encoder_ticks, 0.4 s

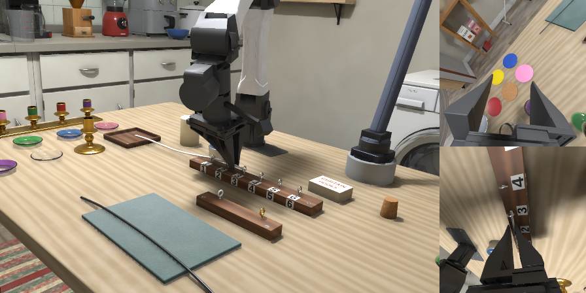R joints 27 5 120 68 91 110, 254 -158 35, -20 -11 -97, 97 11 -21, 11. L joints -25 -34 140 30 60 107, 359 306 176, 75 -20 -63, -61 -57 -55, 75. Camera 800 410 326, -63 -71 -31, -76 65 5
2351,2107,3410,2825,3078,3296,11,1762,1666,3644,2389,2728,3270,75

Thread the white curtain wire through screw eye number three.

2340,2106,3411,2822,3071,3283,11,1762,1666,3644,2389,2728,3270,75
